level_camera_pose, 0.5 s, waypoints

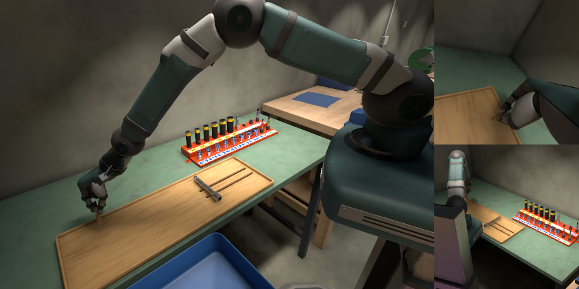R -342 458 469, -6 98 -18, -95 0 32, 0, tips 15 36 124, 16 57 125, 7 45 65. Base. Camera 554, -1 49 87, 100 3 0
R415614367494598482405500532000t500500500i500500500m500500500 B500500500

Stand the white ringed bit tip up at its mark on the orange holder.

R445607407492599487415500553000t501507498i501494498
